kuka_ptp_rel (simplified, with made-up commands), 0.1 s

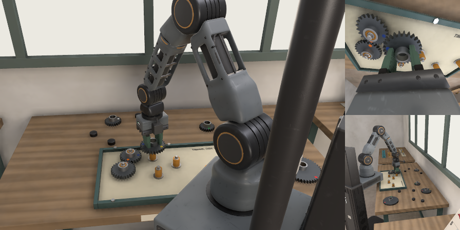R joints 15 29 123 -1 28 11, 418 -96 91, 0 -1 -100, -43 -90 1, 32. Torso joints 579. Base. Camera -138 577 710, 50 -70 -51, -81 -59 2

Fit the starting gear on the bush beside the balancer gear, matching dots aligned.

PTP_REL {A1 -0.82, A2 0.82, A3 -0.14, A4 -3.13, A5 -0.12, A6 3.55}
GRIP(0.0)
